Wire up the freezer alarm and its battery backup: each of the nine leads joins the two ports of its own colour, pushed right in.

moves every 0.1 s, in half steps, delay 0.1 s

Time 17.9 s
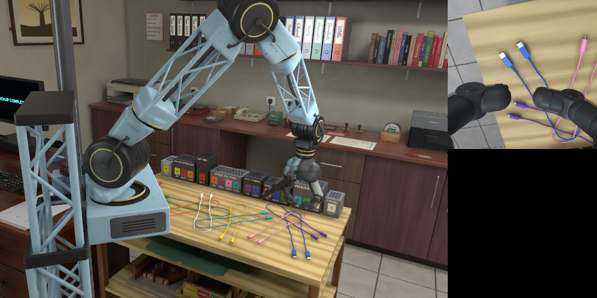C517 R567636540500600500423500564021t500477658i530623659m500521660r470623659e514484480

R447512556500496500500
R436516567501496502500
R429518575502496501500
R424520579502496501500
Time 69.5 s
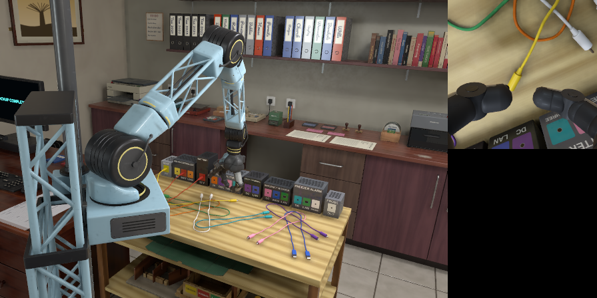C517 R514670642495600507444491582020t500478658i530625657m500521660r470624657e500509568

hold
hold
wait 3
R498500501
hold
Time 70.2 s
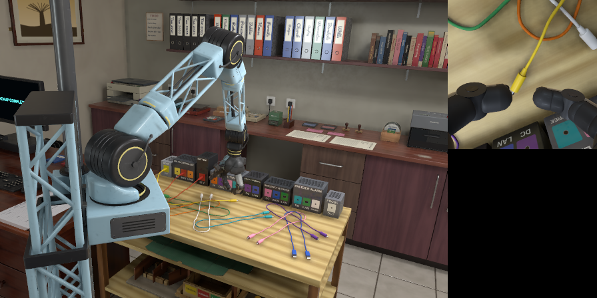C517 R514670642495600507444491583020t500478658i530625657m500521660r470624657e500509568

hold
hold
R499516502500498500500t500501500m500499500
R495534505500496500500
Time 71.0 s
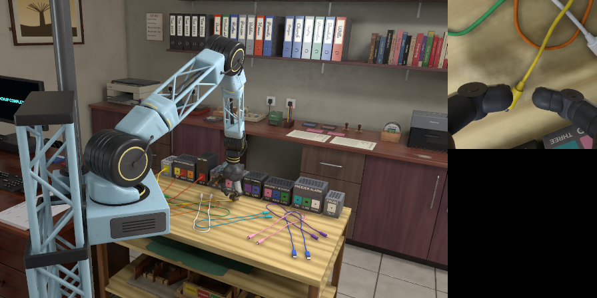C517 R513681643495600507442492581018t500479658i530625657m500520660r470624657e502518573

R498530501
R499518498
R502508499
R500506500t500499501
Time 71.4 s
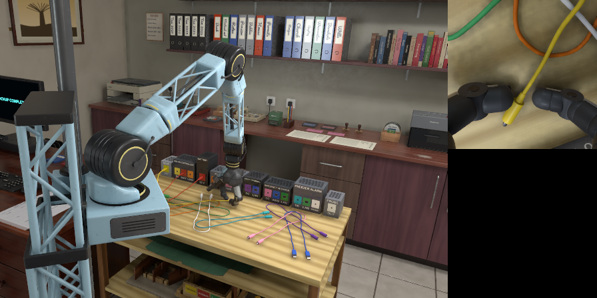C517 R513685643495600507442492581017t500480656i530625657m500520660r470624657e502520575

Rt500498502
hold
Rt500499502m500498500
Rt500503502m500495500
hold
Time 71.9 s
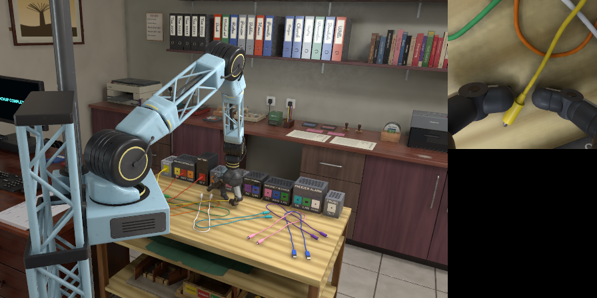C517 R513685643495600507442492581015t500480656i530625657m500518660r470624657e502520575

Rm500495500
Rt500503501m500495500
Rm500495500
Rt500502501m500495500
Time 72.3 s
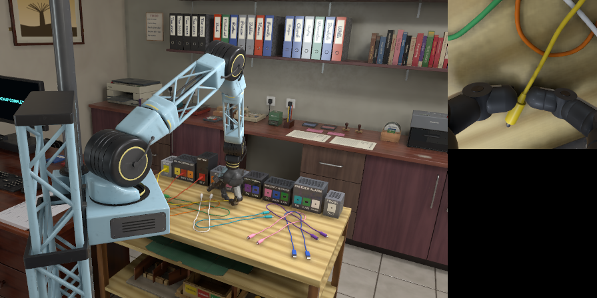C517 R513685643495600507442492581007t500483657i530625657m500513660r470624657e502520575

Rt500499501m500499500
Rt500500501i500499501m500497498r500499501
Rt500502500i500496503m500495497r500494505
Rt500504499i500493506m500492496r500493506
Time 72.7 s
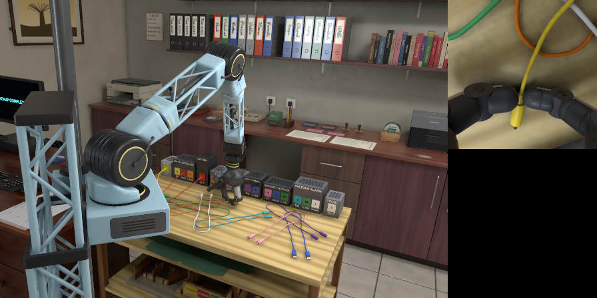C517 R513685643495600507442492581003t500484656i530624657m500510660r470624658e502520575

R498496501i500493506r500492506
R498488501t500502501i500492506m500497499r500492506e495490497
R498476501t500502500i500492506m500497499r500492506e494482493
R500468500i500496503m500496498r500492505e495478489
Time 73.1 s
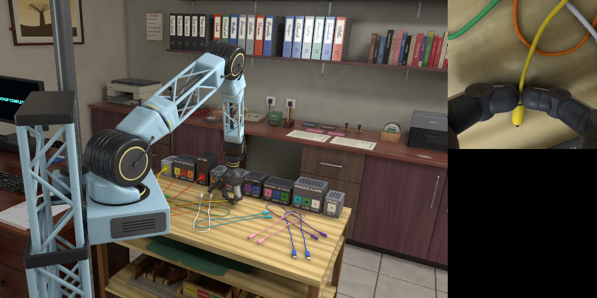C517 R512683643495600507442492581000t500485657i530614666m500509659r470613666e501519574

R500460500t500503499i500496503r500494504e496472485
R499458498i500498501e493472483
R499470498i500499500e497480488
Re499494496
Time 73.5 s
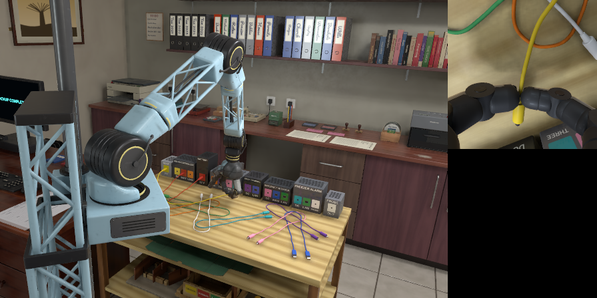C517 R512676643495600507442491581000t500485657i530610668m500508659r470608670e500514572

Ri500498501
hold
hold
R495488504500498500500
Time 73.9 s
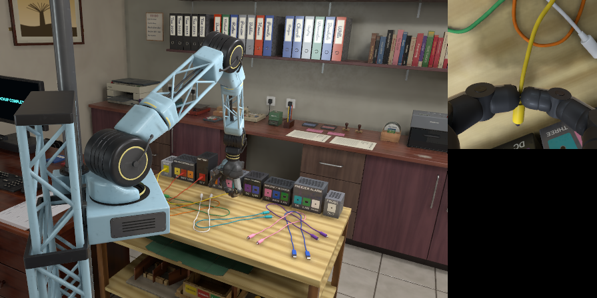C517 R512676643495600507442491581000t500485657i530609669m500508659r470607670e500513571

R488472508500494500500
R473456516500492500500
R461446523500490500500
R441446535500486500500
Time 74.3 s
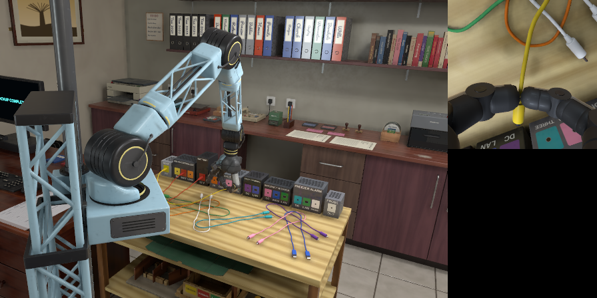C517 R508668646495600507438491578000t500485657i530608669m500508659r470607670e497509570

R423454544499482498500
R408468550501482498500
R403480554501482498500
R403492554500480500500
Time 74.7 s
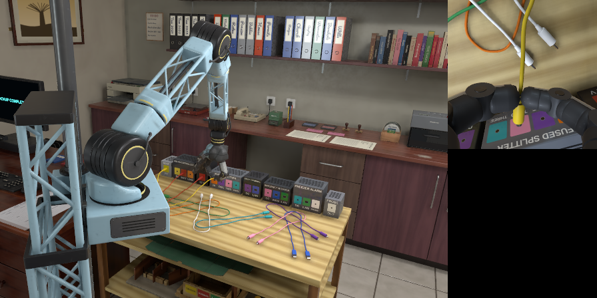C517 R490660656495600507428492569000t500485657i530608669m500508659r470607670e487505574

R401496554500480500500
R400500552500482500500
R398500553502482499500
R400500552502482499500
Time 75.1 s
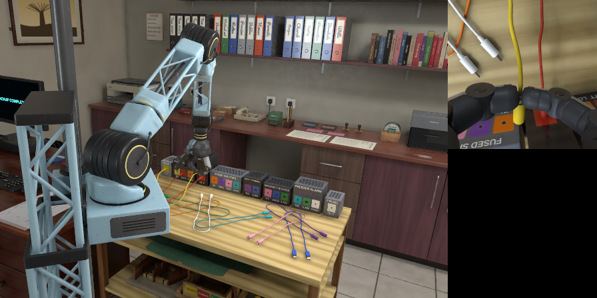C517 R472660666495600506420492560000t500485657i530608669m500508659r470607670e480507580

R403502554502482499500
R405508555502482499500
R410516556501482498500
R422526557501482498500
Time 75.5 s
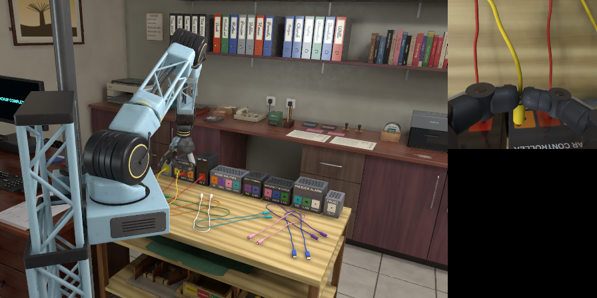C517 R452661677495600506413492549000t500485657i530608669m500508659r470607670e470512588

R436534555502486499500
R454540546502490501500
R471540539502494501500
R483534529
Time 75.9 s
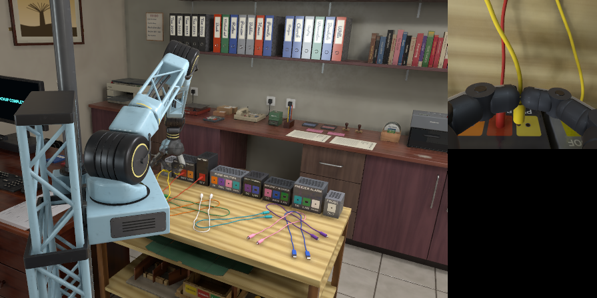C517 R440670689495600506409493540000t500485657i530608669m500508659r470607670e462526598

R491526521
R495516512502500499500
R497506505
hold
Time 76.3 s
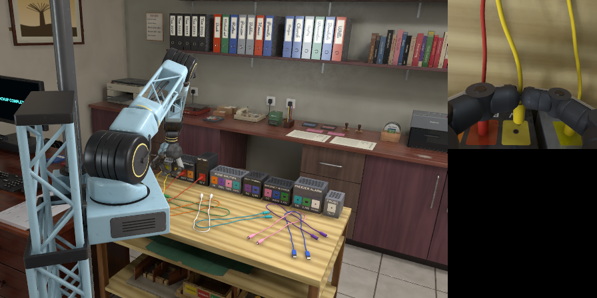C517 R438674692495600506409493540000t500485657i530608669m500508659r470607670e460530601

hold
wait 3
R501500498
hold
hold
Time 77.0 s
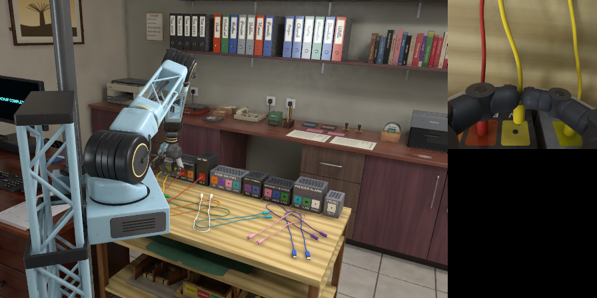C517 R438674692495600507409493540000t500485657i530608669m500508659r470607670e460530600

hold
R506496509498500501500i500501500r500502499
R512496515496500501500i500504498r500505497
R513500517i500505496r500506496
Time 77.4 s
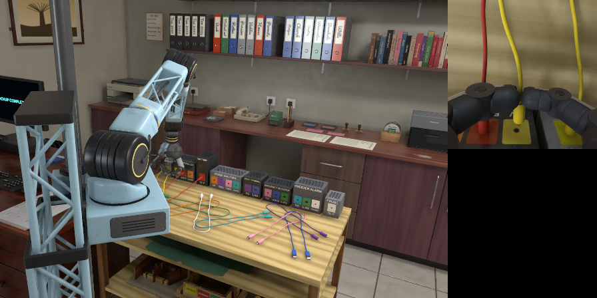C517 R440673693494600505409493540000t500485657i530610668m500508659r470609669e461532601

R508506512i500505496r500506496
R505508511r500505496
R505510509i500504498
R505506509498498501500
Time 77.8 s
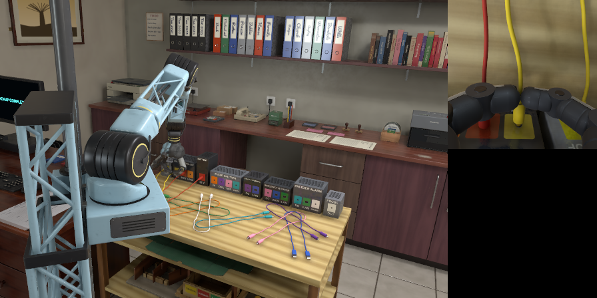C517 R441675695494600505409493540000t500485657i530615665m500508659r470615665e461534602

R505502509
R505502509497496503500i500501499
R505500511497496503500i500503497
R505500511499496502500i500502498m500495498
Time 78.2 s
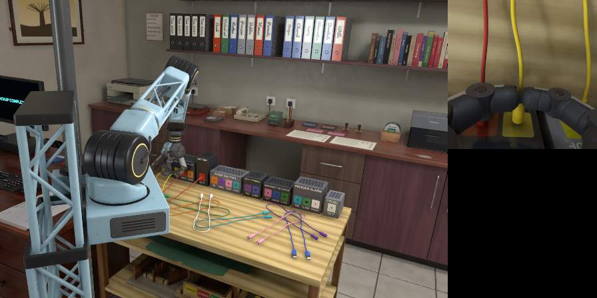C517 R441675697493600502408493539000t500486657i530617663m500508659r470616664e462538603

R506500513499496502500t500503499i500499501
R506500515t500504498i500497502m500494497r500499501
R509500516i500496503m500493497r500498501
R510502520t500505498m500492496r500498502
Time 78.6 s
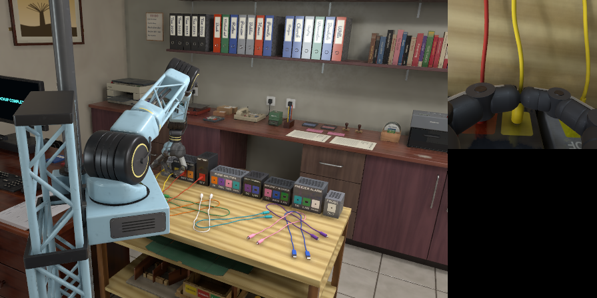C517 R441674697493600501408493538000t500485658i530616664m500508660r470615664e462539604

R512502520t500506497i500498502m500491495r500498502
R512504520
R512504522t500507496i500497502m500489494r500498501
Rt500508496i500500499r500499500
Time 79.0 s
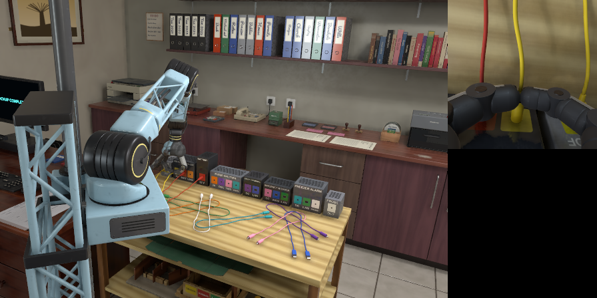C517 R441674698493600500408494538000t500486658i530614666m500508660r470613666e462540604

Ri500501499m500488493r500499500
Rt500509495i500498501m500487492r500497502
Rt500510495i500496503m500486492
R512504520m500486491
R508502512t500506496i500501499m500491494r500502499
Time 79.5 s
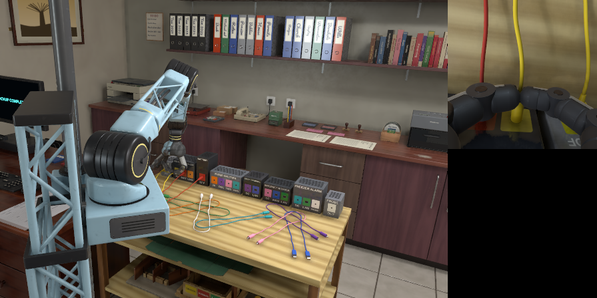C517 R441674698493600500408494538000t500486658i530611668m500507661r470611668e461540604

R505502505t500500498i500509493m500502497r500507495
R502500501t500495500i500514489m500509499r500512491
R501500498t500494500m500510500r500512490
R501498498t500493500m500509501r500508493
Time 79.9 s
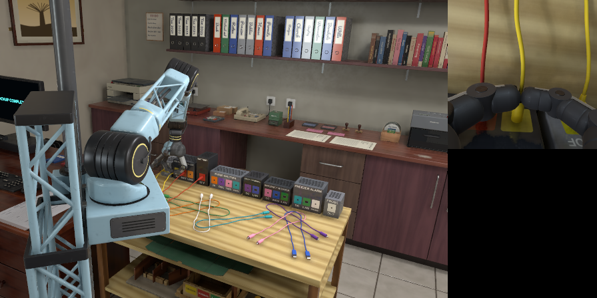C517 R441674698493600501408494538001t500486658i530618662m500510659r470617664e462539604

R501498498t500494501i500503498m500504501
R499498498t500495500
R499498498
hold
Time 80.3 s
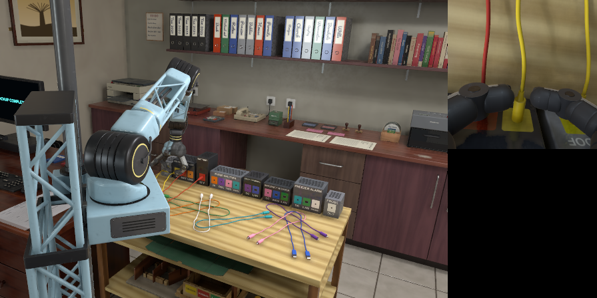C517 R441674697492600501407492537017t500478657i530625657m500518660r470624657e463538603

Rt500501501
R500498500t500502501
R499490498
R500480494t500499500m500502500
R499468490
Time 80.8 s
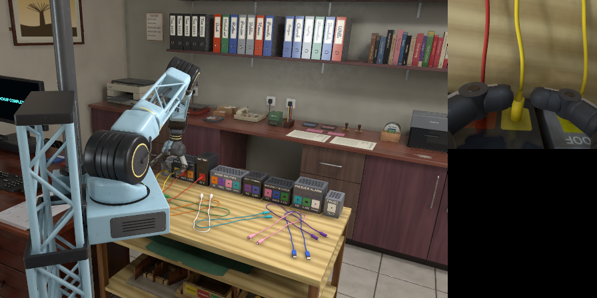C517 R441672697492600501407492537016t500479658i530625657m500518660r470624657e463537602

R503458487500502500500m500502500
R518452474500504500500
R537450461499508498500
R560460448499512498500
